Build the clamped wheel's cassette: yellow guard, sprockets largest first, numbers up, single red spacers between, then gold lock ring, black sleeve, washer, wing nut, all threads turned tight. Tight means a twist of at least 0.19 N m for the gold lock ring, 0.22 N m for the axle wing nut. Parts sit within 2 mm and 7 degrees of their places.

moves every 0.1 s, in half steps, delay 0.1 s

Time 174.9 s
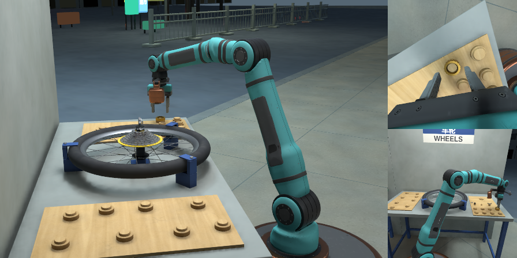C517 R461638778500600500600500492057

R501536497
R501528497
hold
hold
hold
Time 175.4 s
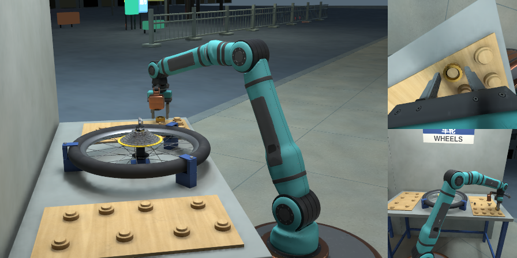C517 R461645778500600500600500492057

R502498499501500502477
hold
hold
hold
hold
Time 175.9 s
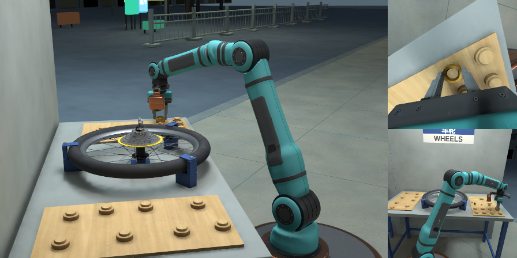C517 R460645778500600500600500492043

hold
R503478497
R503458489500498500500
R500436460500490500500
R499426427500480500500
R497428387500468500500
R494436361500460500500
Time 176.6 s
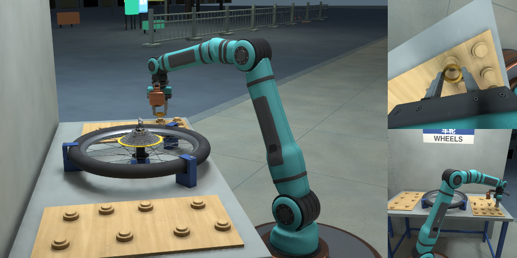C517 R460638774500600500600500496043

R493444344500454500500
R493448338500452500500
R493450338498452501500
R495450337498452501500
R495450336498452501500
